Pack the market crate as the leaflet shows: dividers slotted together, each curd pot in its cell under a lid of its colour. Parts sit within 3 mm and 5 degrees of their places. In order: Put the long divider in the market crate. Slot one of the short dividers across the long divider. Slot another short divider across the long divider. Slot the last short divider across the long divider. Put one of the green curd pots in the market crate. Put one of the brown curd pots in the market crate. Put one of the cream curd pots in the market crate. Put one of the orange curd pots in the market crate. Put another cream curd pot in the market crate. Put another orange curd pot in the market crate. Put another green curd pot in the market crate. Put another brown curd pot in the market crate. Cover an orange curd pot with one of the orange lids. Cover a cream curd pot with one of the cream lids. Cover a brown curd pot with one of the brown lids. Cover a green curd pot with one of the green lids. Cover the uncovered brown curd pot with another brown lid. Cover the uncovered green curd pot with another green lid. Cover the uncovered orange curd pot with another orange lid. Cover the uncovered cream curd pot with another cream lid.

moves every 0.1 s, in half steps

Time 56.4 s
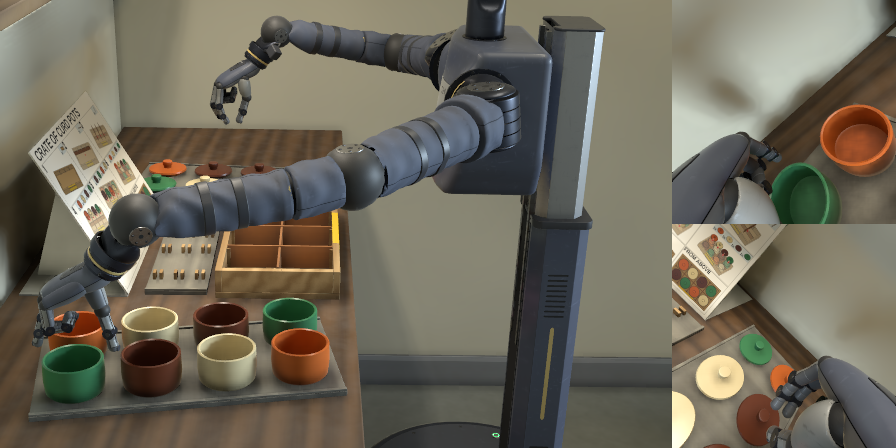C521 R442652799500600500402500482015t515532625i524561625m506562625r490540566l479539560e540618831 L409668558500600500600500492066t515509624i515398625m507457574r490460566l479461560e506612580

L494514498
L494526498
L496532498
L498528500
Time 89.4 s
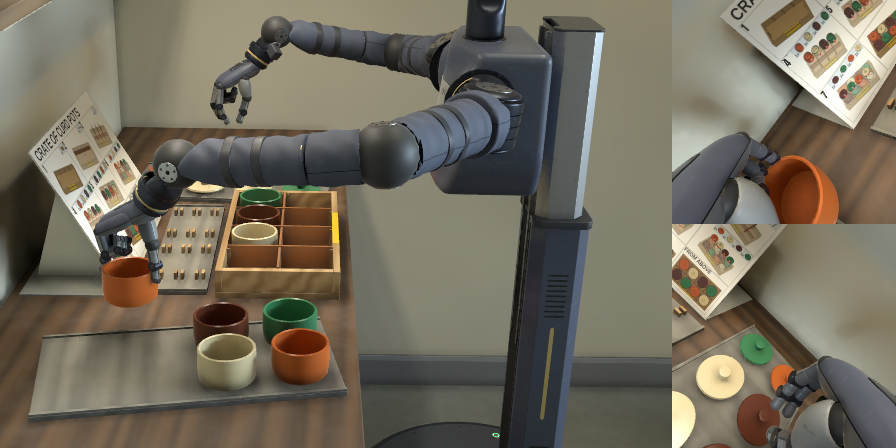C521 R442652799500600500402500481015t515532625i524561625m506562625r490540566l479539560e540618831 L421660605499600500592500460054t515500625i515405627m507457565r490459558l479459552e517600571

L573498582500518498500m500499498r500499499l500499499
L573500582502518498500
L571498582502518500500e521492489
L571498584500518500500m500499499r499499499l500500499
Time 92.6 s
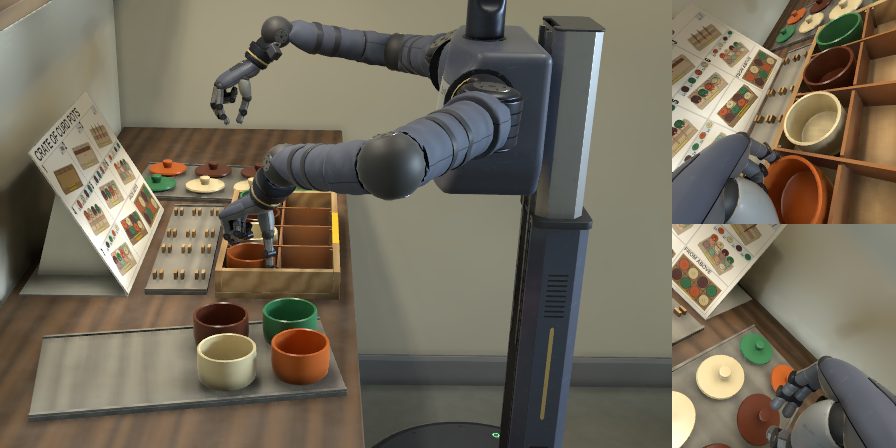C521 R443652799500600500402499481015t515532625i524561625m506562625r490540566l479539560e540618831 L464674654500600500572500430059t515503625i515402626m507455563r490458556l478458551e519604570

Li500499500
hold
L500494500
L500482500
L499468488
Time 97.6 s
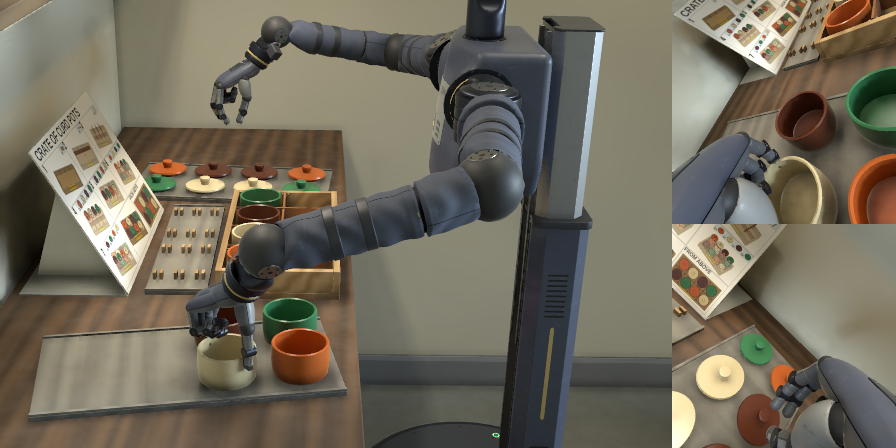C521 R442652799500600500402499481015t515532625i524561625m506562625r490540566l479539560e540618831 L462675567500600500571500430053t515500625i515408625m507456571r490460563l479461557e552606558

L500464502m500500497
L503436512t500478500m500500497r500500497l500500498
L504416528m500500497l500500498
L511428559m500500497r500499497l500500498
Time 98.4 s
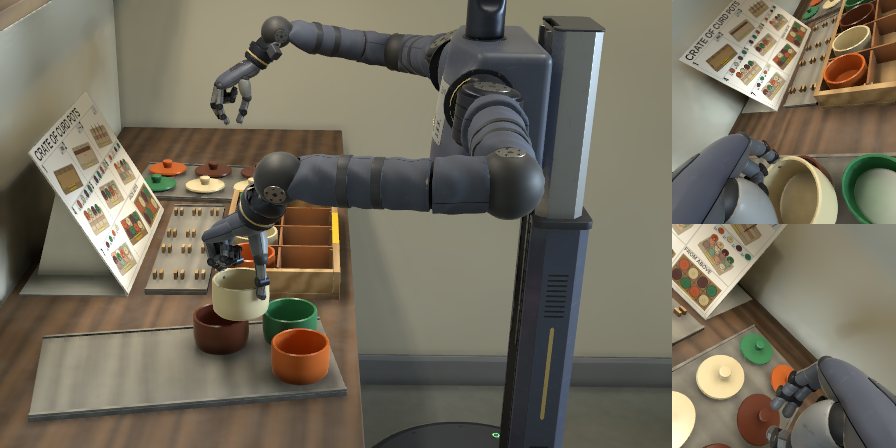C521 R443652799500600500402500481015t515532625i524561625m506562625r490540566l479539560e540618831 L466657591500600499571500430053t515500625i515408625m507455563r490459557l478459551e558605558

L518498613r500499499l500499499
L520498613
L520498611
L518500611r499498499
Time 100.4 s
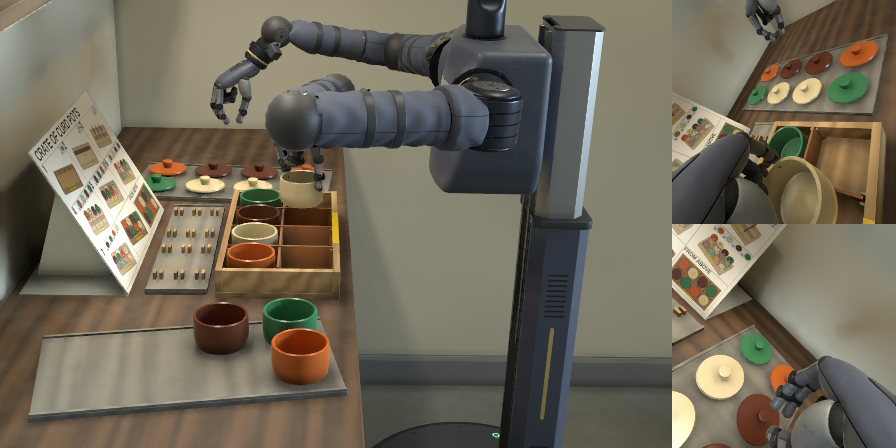C521 R443652799500600500402500481015t515532625i524561625m506562625r490540566l479539560e540618831 L486658713501600499571499430053t515500625i515408625m507455563r490457555l478458550e484601617

L517504597e478502605
L512508569
L508512539
L503508514
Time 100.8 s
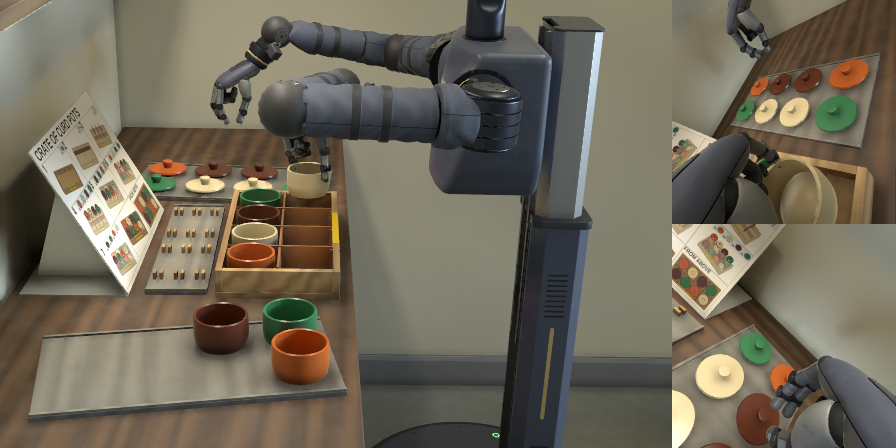C521 R443652799500600500402499481015t515532625i524561625m506562625r490540566l479539560e540618831 L488659729500600499571499430053t515500625i515408625m507455563r490457555l478458550e481602634

hold
L500500500
hold
L500500500
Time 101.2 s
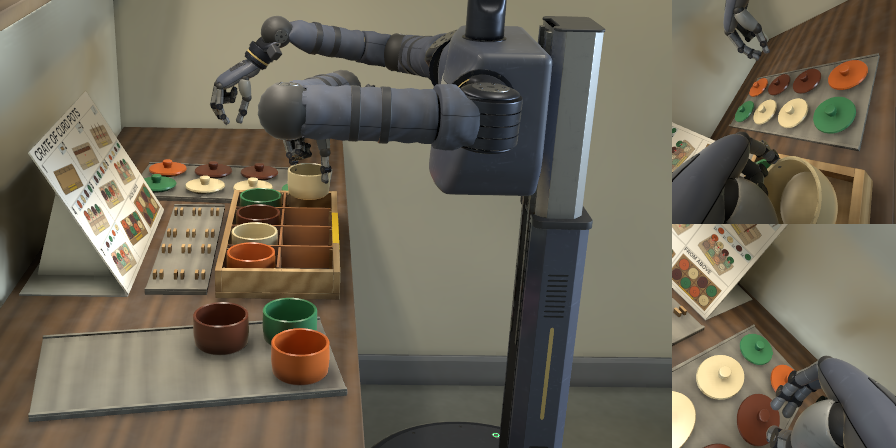C521 R442652799500600500402499481015t515532625i524561625m506562625r490540566l479539560e540618831 L488660729500600500571500430053t515500625i515408625m507455563r490457555l478458550e481603635

L500508498
L500520498
L500536500
L502548502
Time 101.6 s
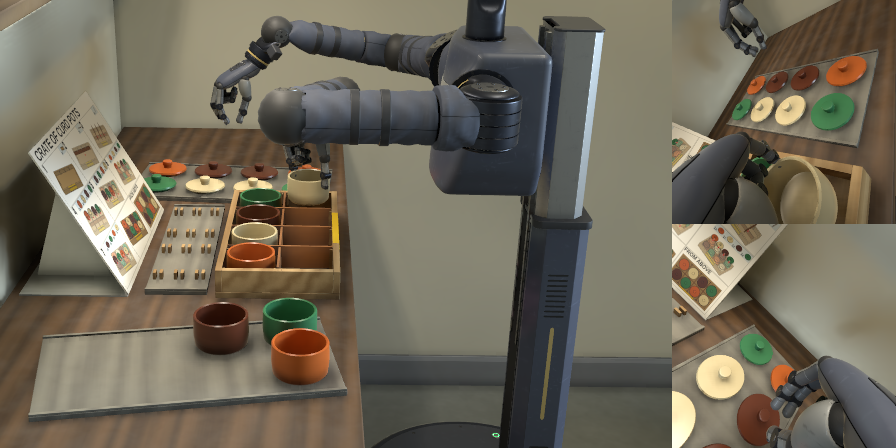C521 R443652799500600500402499481015t515532625i524561625m506562625r490540566l479539560e540618831 L488663729500600500571500430053t515500625i515408625m507455563r490457555l478458550e481606635

L502548502
L500538500
L500526498
L500518498
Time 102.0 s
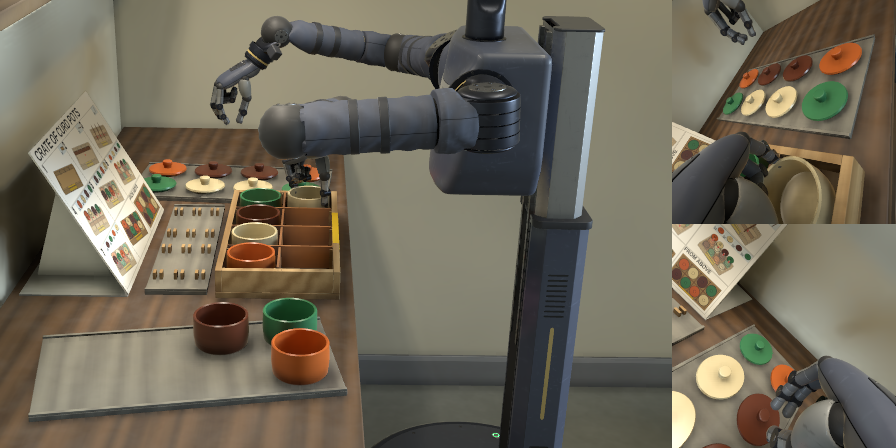C521 R442652799500600500402499481015t515532625i524561625m506562625r490540566l479539560e540618831 L488673730500600500571500430053t515500625i515408625m507455563r490457555l478458550e481612636

hold
L500500500
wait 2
L500500500t500489501i501511501
Lt500501500i500501500
Lt500501500i500499500
Lt500502500i500497500
Lt500503500i500496500
Lt500507500i500493500m500501503r500501502l500501501
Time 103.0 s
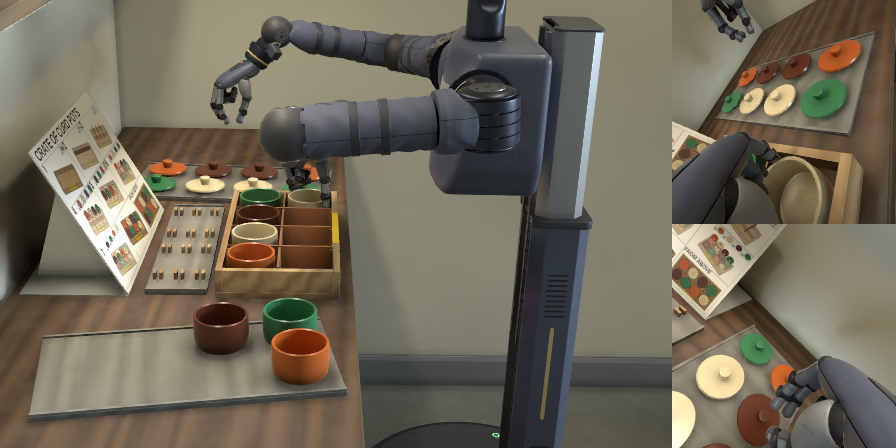C521 R443652799500600500402499481015t515532625i524561625m506562625r490540566l479539560e540618831 L488675730500600500571500430060t515504624i515403625m507455563r490457556l478458550e481613636

Lt500505500m500501507r501504504l501502505
Lm500502507r500501505l500501504
Lt500503499i500497499m500501507r500501503l501502504
Lt500504499m500500505r500499504l501501504
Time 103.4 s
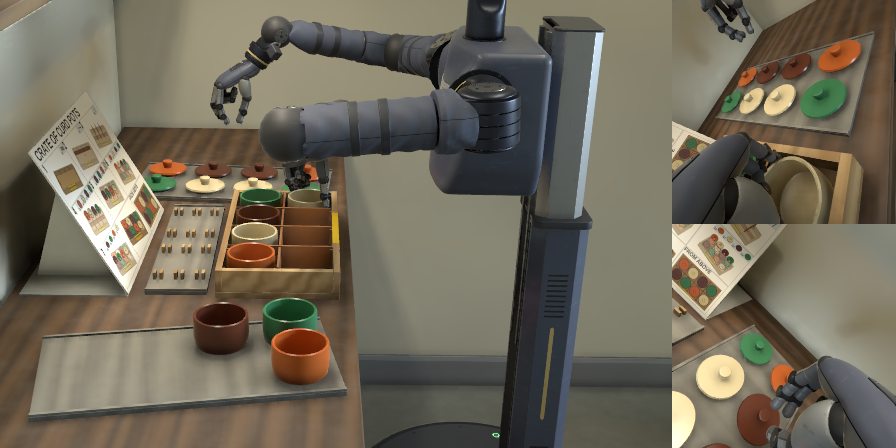C521 R443652799500600500402499481015t515532625i524561625m506562625r490540566l479539560e540618831 L488675730500600500571500430062t515506625i515401626m507457571r490459561l478461555e481613636

L500492500i501496499r500500504l501501504e500488504
L500478500t501505499i501495499
L499464484m500500501r500500502
L496458456t500501500i500498500l500500501
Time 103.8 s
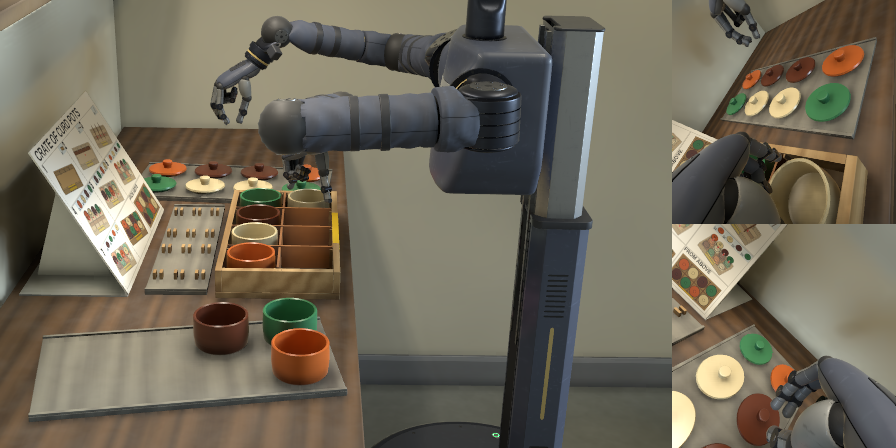C521 R443652799500600500402499481015t515532625i524561625m506562625r490540566l479539560e540618831 L488669727500600500571500430068t516510624i516398625m507457574r490459565l479461559e481609634

L492466425t500499500i499500500r500501501
L487480403r500501501e518478395
L484492391e533484384
L486498387r500500501e543490378
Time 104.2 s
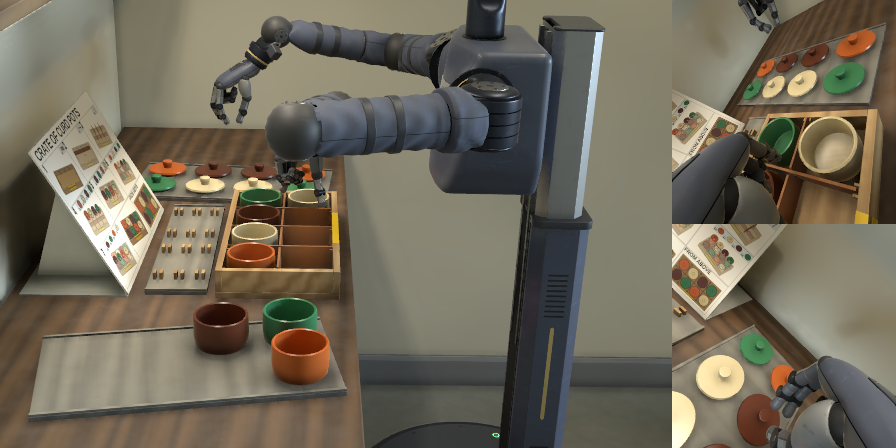C521 R442652799500600500402499481015t515532625i524561625m506562625r490540566l479539560e540618831 L485665706500600500571500430067t515509624i515398625m507457574r490460566l479461559e485605613

L488500387e557490379
L488500389e567490384
Re498504500 L490500389e579492386
L492502387e592490393
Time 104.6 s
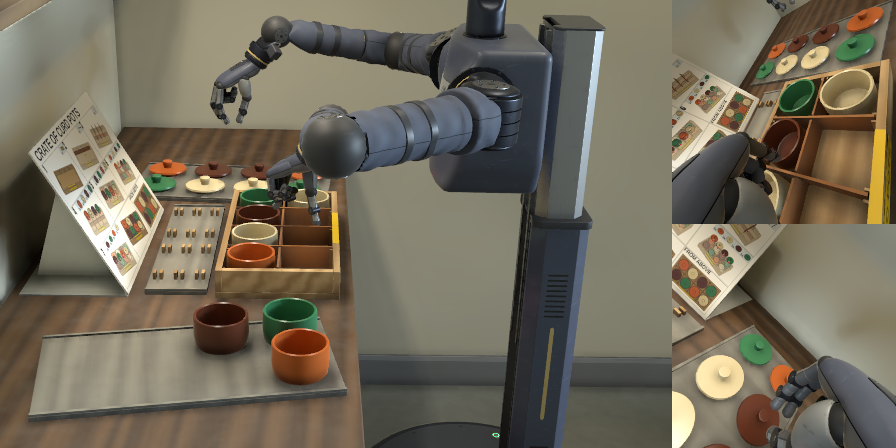C521 R443652799500600500402500481015t515532625i524561625m506562625r490540566l479539560e540617831 L483665682500600500571500430066t515509624i515398625m507457574r490460566l479461559e500603587

L494502388e604492398
L494498388
L496500388
L498500388
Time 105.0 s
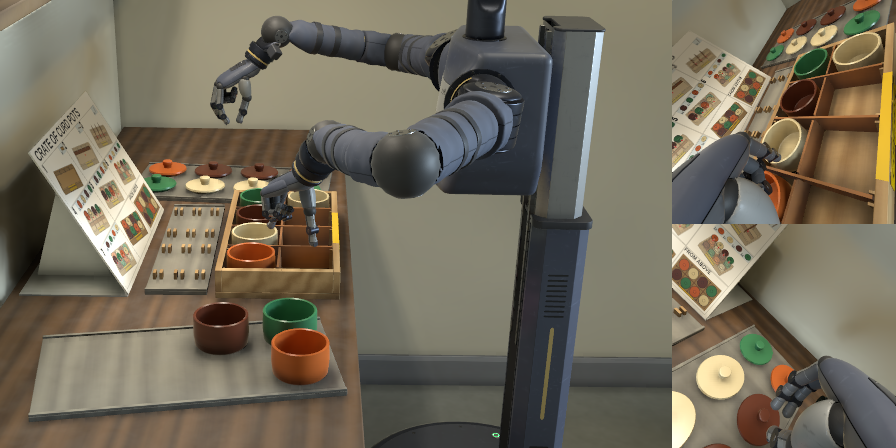C521 R443652799500600500402499481015t515532625i524561625m506562625r490540566l479539560e540618831 L482665657500600500571500430067t515509624i515398625m507457574r490460566l479461559e524602567

L500500388
L502500388
L504502388
L504500388
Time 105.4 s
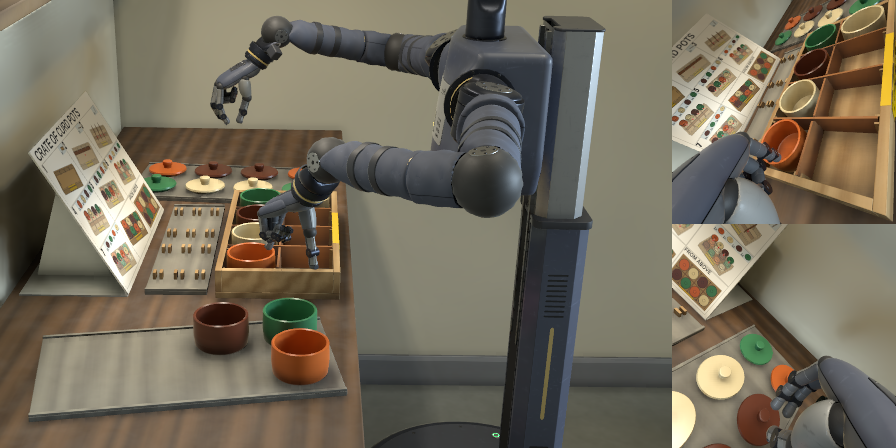C521 R443652799500600500402499481015t515532625i524561625m506562625r490540566l479539560e540618831 L483665632500600501572500430067t515509624i515398625m507457574r490460566l479461559e551605558

L506500386
L508500386
L510502388e574518506
L512502389
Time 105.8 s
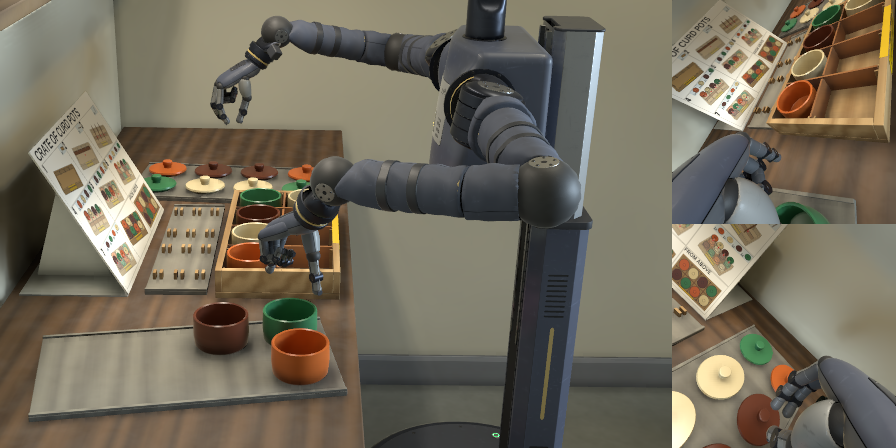C521 R443652799500600500402499481015t515532625i524561625m506562625r490540566l479539560e540618831 L484665608500600501572501430067t515509624i515398625m507457574r490460566l479461559e571608558

L514500389
L516502389
L514502393e532514508
L514506395
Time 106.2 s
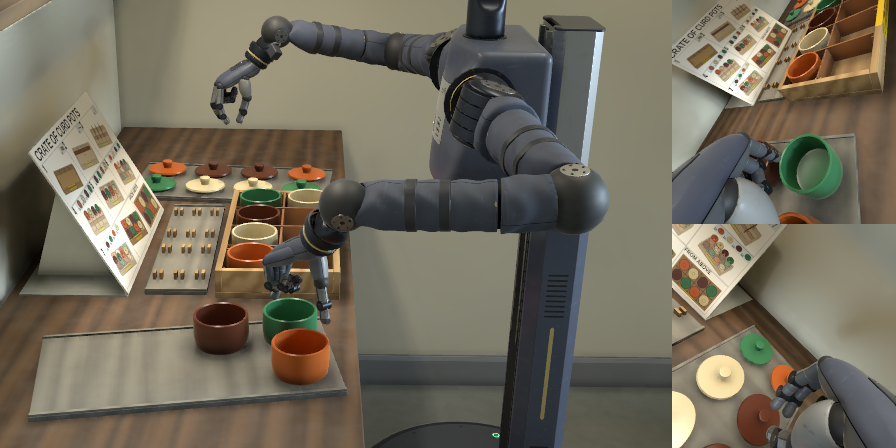C521 R443651799499600500402499481015t515532625i524561625m506562625r490540566l479539560e540618831 L488666584500600501571501430067t515509624i515398625m507457574r490460566l479461559e581611560

L513510415
L509514442
L504510470
L501504490
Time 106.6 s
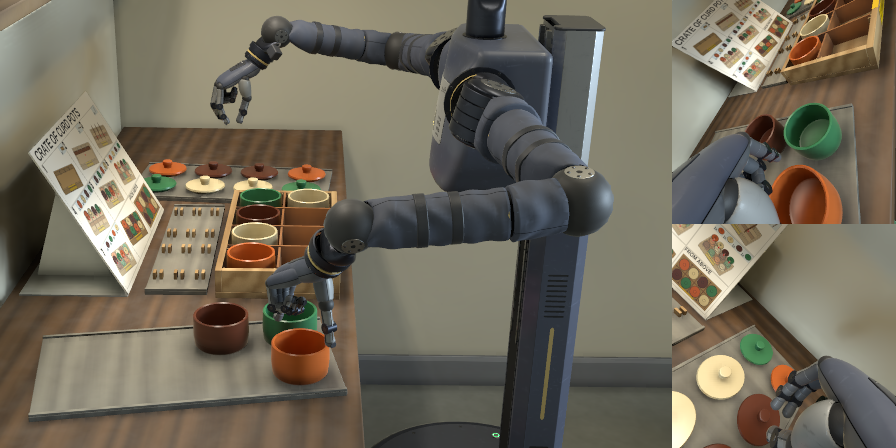C521 R443652799500600500402499481015t515532625i524561625m506562625r490540566l479539560e540617831 L490668573500600500571500430067t515509624i515398625m507457574r490460566l479461559e583612560

hold
hold
L498506500
L494514498
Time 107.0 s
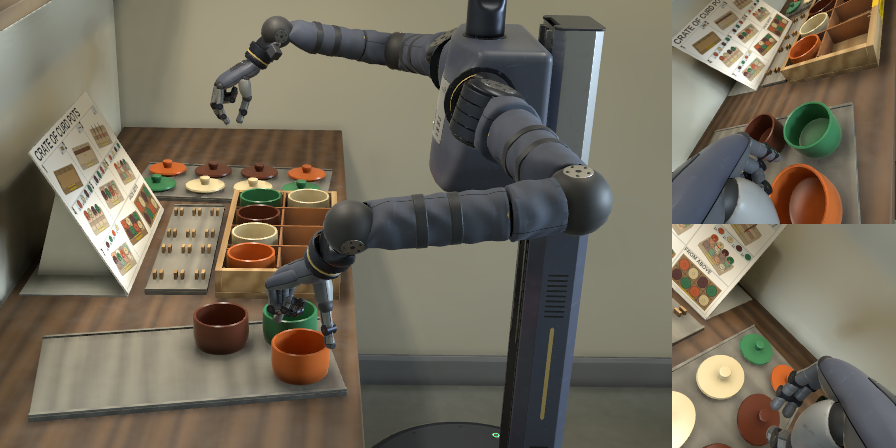C521 R443652799499600500402499481015t515532625i524561625m506562625r490540566l479539560e540617831 L489669573500600500571500430067t515509624i515398625m507457574r490460566l479461559e582612560

L494524498
L498530500
L500528500
L500520500
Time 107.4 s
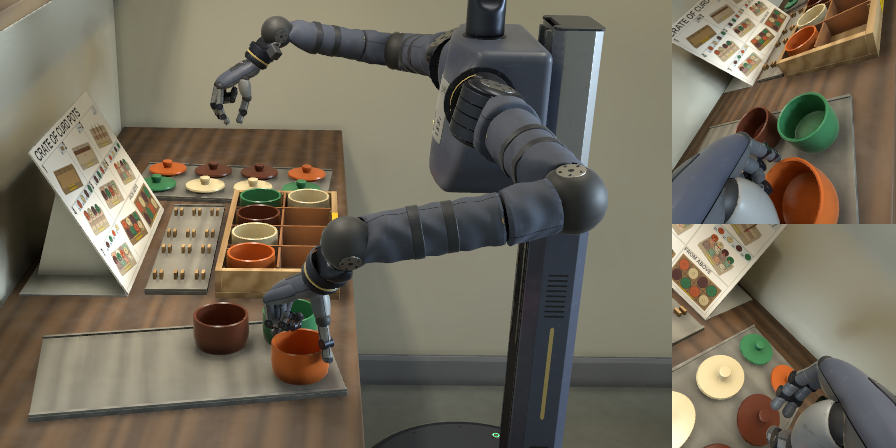C521 R443652799500600500402499481015t515532625i524561625m506562625r490540566l479539560e540617831 L489675572500600500571500430067t515509624i515398625m507457574r490460566l479461559e581611560

L500510500
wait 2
Lt499493501i500504501
Li500505501
Lt499493500i500504500
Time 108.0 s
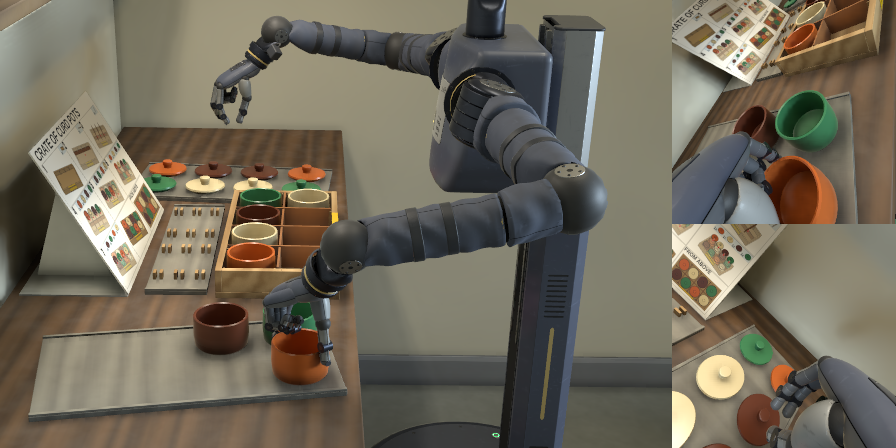C521 R443652799500600500402499481015t515532625i524561625m506562625r490540566l479539560e540617831 L489675572500600500571500430060t515504625i515402626m507457574r490460566l479461559e580611559

Lt500496500i500503500
Lt500499500i500503500
Lt500501500i500504500
hold
Lt500494501i500503501
Lt501485501i501510501m500500497r500500497l500499498
Lt501478500i501519501l501500497
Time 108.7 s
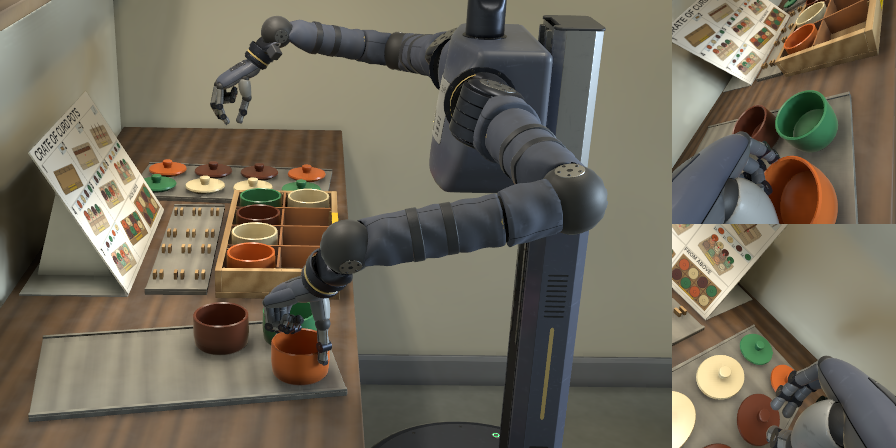C521 R443652799500600500402499481015t515532625i524561625m506562625r490540566l479539560e540617831 L489675572500600500571500430053t515500625i515406626m507457572r490460565l478461558e580611559

L500498500t501478500i501520501m500500497r500500497l501499497
L500484500i501521501m500500497r500500497l501499498
L500466502m500500497r500500497l501500498
L500440508i501521500m500500497r500500497l500500498
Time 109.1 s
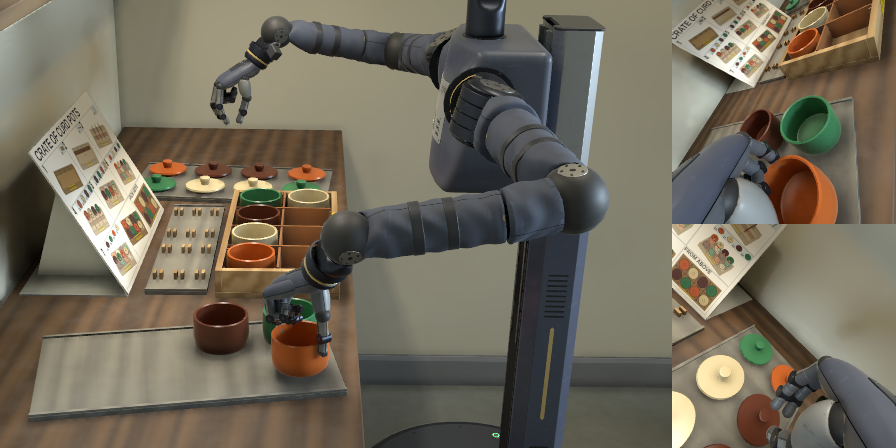C521 R442652799500600500402500481015t515532625i524561625m506562625r490540566l479539560e540617831 L488671572500600500571500430052t515499625i515407626m507457569r490460561l479460555e581611560

L497420520m500500497r500500497l500500498e506504500
L493430552e500506500
L487454583m500500497r500499497l500499498
L482474599
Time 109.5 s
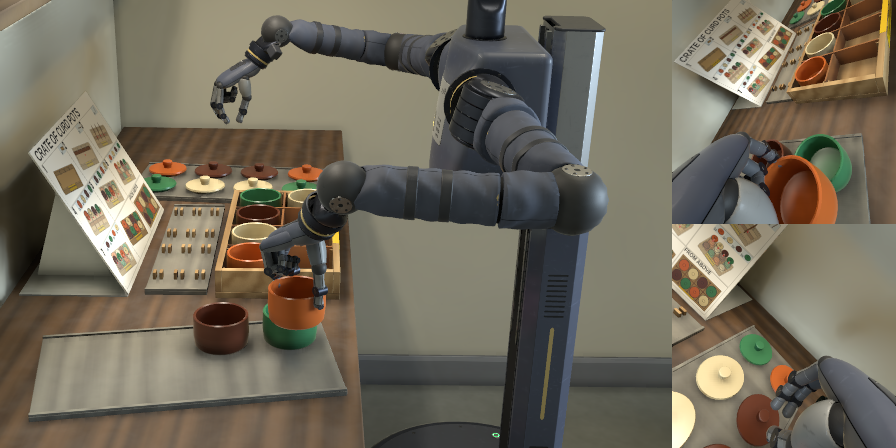C521 R443651799499600500402499481015t515532625i524561625m506562625r490540566l479539560e540618831 L486658586500600500571500430052t515499625i515407626m507456565r490459558l479459553e581611559

L484492605
L486498607m500499498r500499499l500499498
L488500609
L492500610
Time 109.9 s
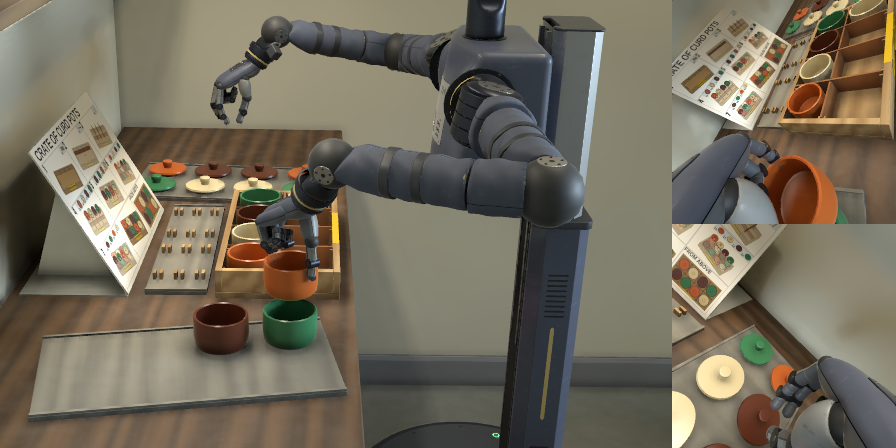C521 R443652799500600500402499481015t515532625i524561625m506562625r490540566l479539560e540618831 L483658609500600500571499430053t515499625i515407626m507456563r490458557l478458551e572608558

L492498608m500499499r499499499
L494498608
L496498608
L498498608
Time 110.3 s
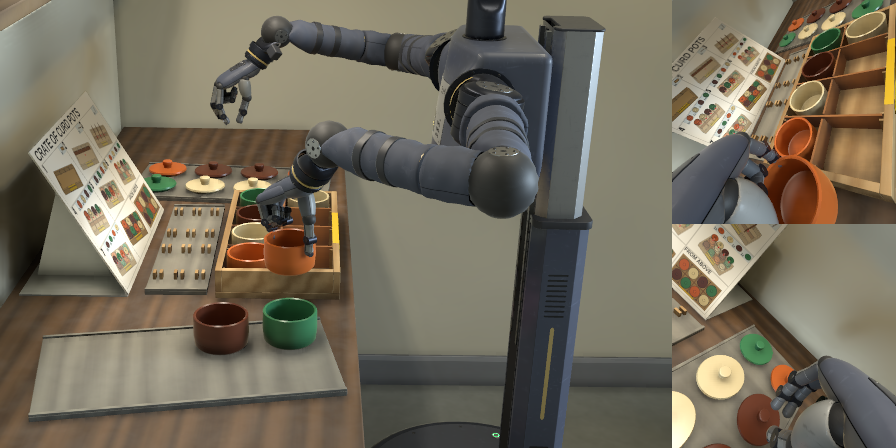C521 R443652799500600500402499481015t515532625i524561625m506562625r490540566l479539560e540618831 L482658633500600499571499430053t515499625i515407626m507455562r490457556l478458551e556605558

L500498608e401480518
L502498608e392476526
L504498608e388476536
L506500609e383482549
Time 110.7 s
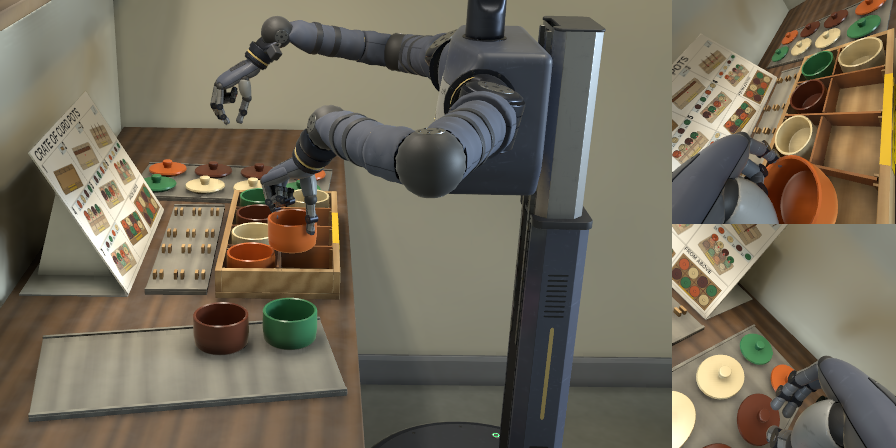C521 R443652799500600500402500482015t515532625i524561625m506562625r490540566l479539560e540618831 L483658657500600500571499430053t515499625i515407626m507455562r490457556l478458551e532600563

L508498609e382484563
L510498609e386488574
L512498607e391492588
L512498607e398494598
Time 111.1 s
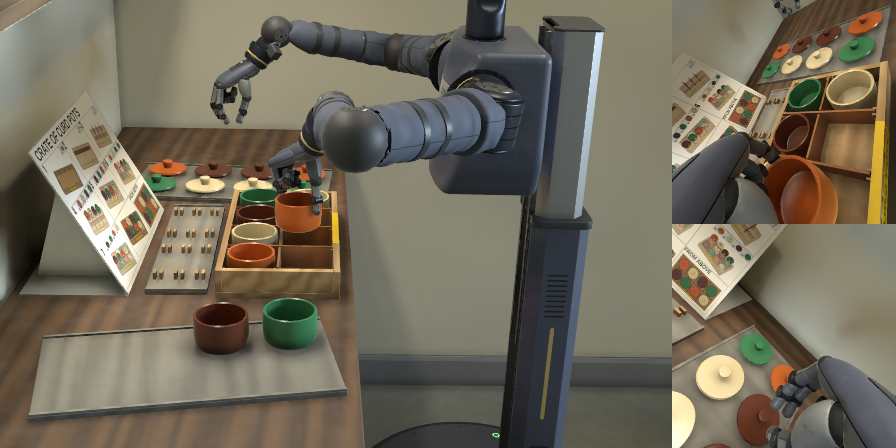C521 R442651799499600500402499481015t515532625i524561625m506562625r490540566l479539560e540618831 L485657680500600499571499430053t515499625i515407626m507455562r490457556l478458551e507598580

L516500607e408498605
L516500603502500502500e424500610
L515502591e440504599
L512508565e462508574
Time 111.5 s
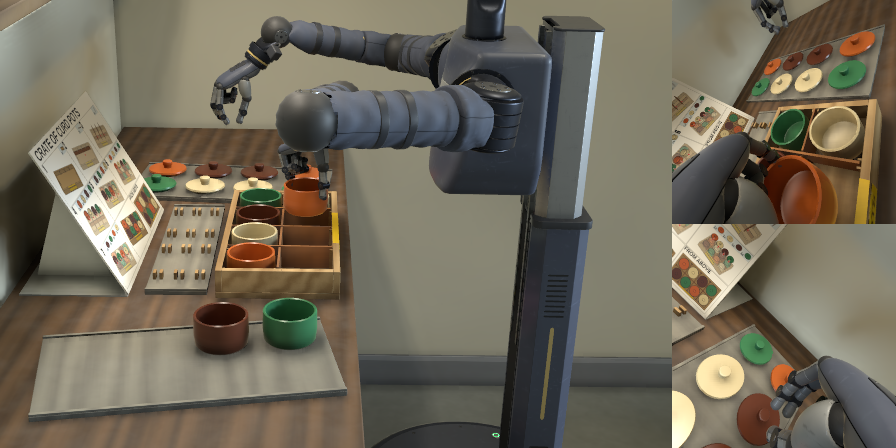C521 R442652799500600500402500481015t515532625i524561625m506562625r490540566l479539560e540618831 L487658699500600500571500430053t515499625i515407626m507455562r490457556l478458551e490598603

L508512537
L503510514
hold
hold
